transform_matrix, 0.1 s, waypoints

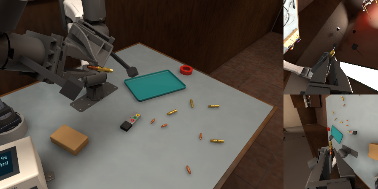R 295 112 310, -1 86 -50, 11 -50 -86, 19. L 288 141 296, 59 -79 15, 34 41 85, 9. Camera 584 -111 527, -46 64 -62, 79 62 5
right matrix: 0.994 0.109 -0.010 0.295 0.064 -0.499 0.864 0.112 0.089 -0.860 -0.503 0.310; gripper: 0.019
left matrix: 0.733 0.339 0.589 0.288 0.449 0.409 -0.795 0.141 -0.511 0.847 0.148 0.296; gripper: 0.009

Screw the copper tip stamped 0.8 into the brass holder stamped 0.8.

right matrix: 0.999 -0.035 -0.014 0.295 -0.005 -0.484 0.875 0.112 -0.038 -0.874 -0.484 0.310; gripper: 0.003
left matrix: 0.730 0.342 0.591 0.288 0.450 0.411 -0.793 0.142 -0.514 0.845 0.146 0.296; gripper: 0.004
